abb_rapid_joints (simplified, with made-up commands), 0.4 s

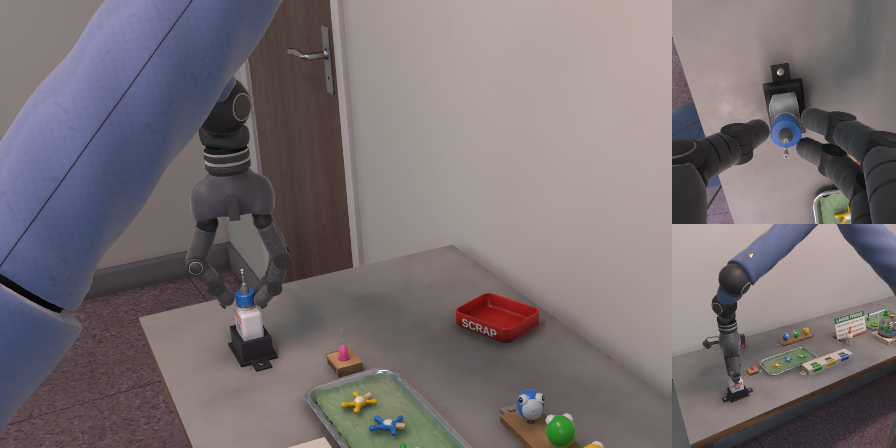R joints 134 14 -129 110 -50 32 -132, 698 0 97, 0 1 -100, 71 -71 -1, 26, tips 0 -25 176, 15 25 178, -15 23 178. Torso joints 458. Camera -149 -841 638, 73 58 -36, 59 -80 -9
MoveAbsJ [134.3,13.5,-129.4,109.6,-50.3,31.9,-132.5], v10, fine, tool0;
g_MoveTo 26.2;
Set_thumb [0.0,-25.0,175.9];
Set_index [15.2,24.5,177.7];
Set_middle [-15.2,22.8,177.8];
Set_torso [458.2];

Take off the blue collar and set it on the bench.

MoveAbsJ [130.3,15.7,-123.9,108.7,-57.3,30.0,-88.9], v60, fine, tool0;
g_MoveTo 29.7;
Set_thumb [0.0,-27.0,175.9];
Set_index [15.2,25.7,177.7];
Set_middle [-15.2,25.4,177.8];
Set_torso [460.0];
